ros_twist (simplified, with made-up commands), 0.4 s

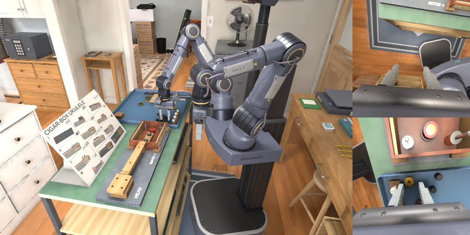R 393 -148 905, 0 0 -100, 94 -34 0, 35. L 301 330 1116, 0 0 -100, -30 -96 0, 58. Base. Camera 479 1031 1606, -11 -85 -51, -99 14 -2

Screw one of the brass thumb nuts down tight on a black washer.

right_twist: {linear: {x: -0.010, y: 0.010, z: -0.057}, angular: {x: 0.02, y: 0.01, z: 0.00}}
right_gripper: {position: 0.031}
left_twist: {linear: {x: 0.000, y: 0.000, z: 0.000}, angular: {x: 0.00, y: 0.00, z: 0.00}}
left_gripper: {position: 0.058}
cmd_vel: {linear: {x: 0.000, y: 0.000}, angular: {z: 0.000}}
